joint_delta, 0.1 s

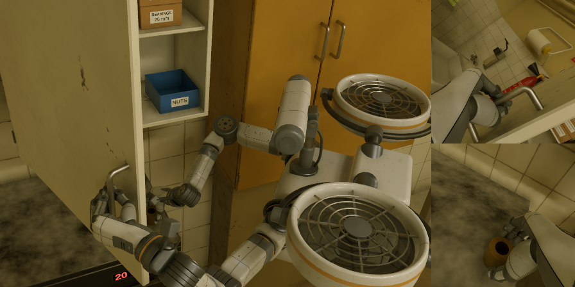R joints 94 4 -115 92 47 -90 142, 513 10 43, 33 7 -94, 74 -64 21, 59, tips 15 7 125, 21 80 125, 4 81 125, -12 82 122, -27 82 109. L joints 103 74 -6 55 93 -91 64, 341 498 586, 55 -82 15, -83 -56 -1, 0, tips 15 -44 121, 22 -49 125, 7 -47 125, -13 -47 122, -27 -50 109. Torso joints 696. Camera -63 1100 1200, 26 -78 -58, -94 -35 5

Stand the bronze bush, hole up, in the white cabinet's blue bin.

R483500496497477505504493t500503500i500495500m500495500r500495500l500495500 L502501500500499500500500t504480490i497519491m498507496r500500500l500500500
